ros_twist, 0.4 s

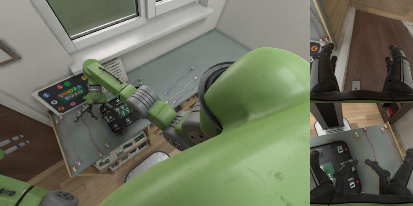R 463 44 111, -50 41 -76, 34 90 26, 126, tips 18 -100 130, 18 103 128, -18 16 146, -18 -16 146. L 544 437 139, 49 9 -87, -17 99 0, 126, tips 18 74 147, 18 -74 147, -18 -74 147, -18 74 147. Base. Camera 87 -38 728, 39 -29 -87, -60 -80 0

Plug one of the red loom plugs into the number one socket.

right_twist: {linear: {x: -0.185, y: 0.162, z: -0.067}, angular: {x: -0.26, y: 0.63, z: 0.15}}
right_gripper: {position: 0.126}
right_thumb: {thumb_x: 0.000, thumb_y: 0.000, thumb_z: 0.000}
right_index: {index_x: 0.000, index_y: 0.000, index_z: 0.000}
right_middle: {middle_x: 0.000, middle_y: 0.000, middle_z: 0.000}
right_ring: {ring_x: 0.000, ring_y: 0.000, ring_z: 0.000}
left_twist: {linear: {x: 0.000, y: 0.000, z: 0.000}, angular: {x: 0.00, y: 0.00, z: 0.00}}
left_gripper: {position: 0.126}
left_thumb: {thumb_x: 0.000, thumb_y: 0.000, thumb_z: 0.000}
left_index: {index_x: 0.000, index_y: 0.000, index_z: 0.000}
left_middle: {middle_x: 0.000, middle_y: 0.000, middle_z: 0.000}
left_ring: {ring_x: 0.000, ring_y: 0.000, ring_z: 0.000}
cmd_vel: {linear: {x: 0.000, y: 0.000}, angular: {z: 0.000}}
